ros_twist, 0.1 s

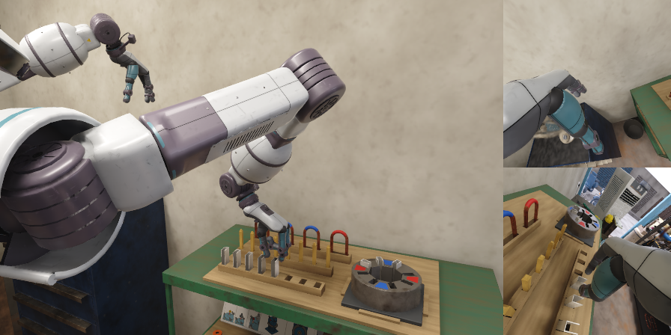R 625 -360 107, 1 0 -100, -29 -96 0, 15, tips 22 33 153, 23 83 155, 8 54 93. L 771 180 592, 0 0 -100, -100 0 0, 119, tips 21 14 152, 30 -130 154, 6 -130 154. Base. Camera -310 -597 582, 93 30 -20, 30 -95 -3

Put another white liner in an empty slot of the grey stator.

right_twist: {linear: {x: 0.001, y: 0.000, z: -0.047}, angular: {x: 0.00, y: -0.01, z: 0.04}}
right_gripper: {position: 0.007}
right_thumb: {thumb_x: 0.000, thumb_y: 0.000, thumb_z: 0.000}
right_index: {index_x: 0.005, index_y: -0.010, index_z: 0.000}
right_middle: {middle_x: 0.000, middle_y: 0.000, middle_z: 0.000}
left_twist: {linear: {x: 0.000, y: 0.000, z: 0.000}, angular: {x: 0.00, y: 0.00, z: 0.00}}
left_gripper: {position: 0.119}
left_thumb: {thumb_x: 0.000, thumb_y: 0.000, thumb_z: 0.000}
left_index: {index_x: 0.000, index_y: 0.000, index_z: 0.000}
left_middle: {middle_x: 0.000, middle_y: 0.000, middle_z: 0.000}
cmd_vel: {linear: {x: 0.000, y: 0.000}, angular: {z: 0.00}}
